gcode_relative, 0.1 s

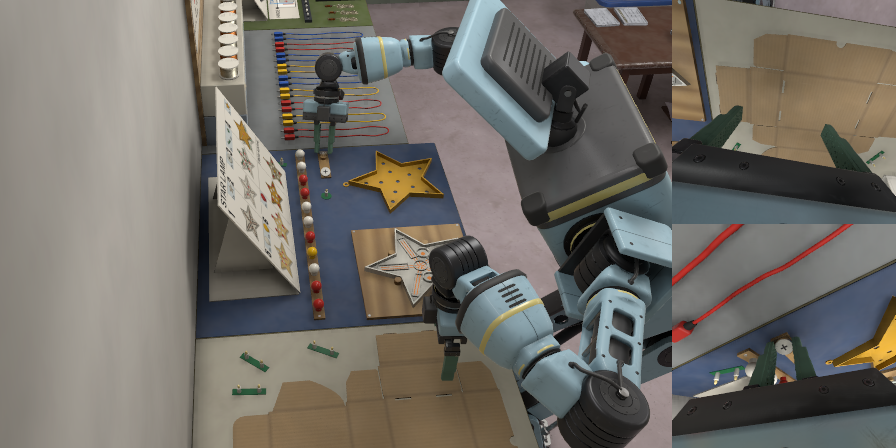R 577 -441 22, 5 43 -90, -99 16 2, 23. L 360 318 155, 0 0 -100, 0 100 0, 110. Base. Camera 569 1186 1222, -1 -74 -67, -100 0 1

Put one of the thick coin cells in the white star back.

T1 G91 G1 X0.2 Y-0.1 Z1.6 A0.0 B0.0 C0.0 S12.7
